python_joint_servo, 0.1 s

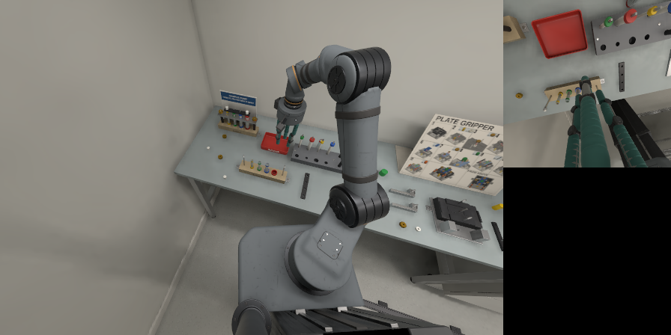R joints 42 -57 32 98 -15 59 -11, 547 -2 190, 0 1 -100, 17 -98 -1, 38. Torso joints 854. Camera 9 166 824, 54 -2 -84, -5 -100 0
arm.servo_j([0.736, -1.000, 0.559, 1.702, -0.261, 1.027, -0.194])
arm.gripper.move(0.038)
torso.move(0.854)

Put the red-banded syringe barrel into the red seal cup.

arm.servo_j([0.751, -0.912, 0.582, 1.635, -0.286, 1.082, -0.308])
